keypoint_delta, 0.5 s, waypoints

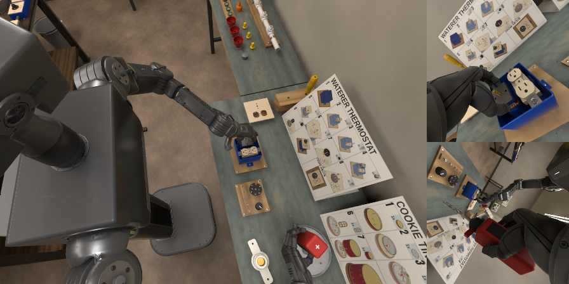R 213 662 -2, 66 26 71, -73 0 68, 36, tips 19 10 104, 17 59 106, 2 57 106, -10 55 102, -24 83 88. L 94 863 378, 6 100 0, -97 6 -22, 38, tips 12 -13 104, 20 -64 105, 5 -64 105, -8 -36 48, -19 -35 44. Base. Camera 953, -5 92 40, 100 6 0

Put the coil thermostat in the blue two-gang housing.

R500499501489501509510501489t496528493i500486496m501491496r500497499l500500500 L500504500497500499505500501t500502500i500497500m500498500r500500500l500500500 B500500500
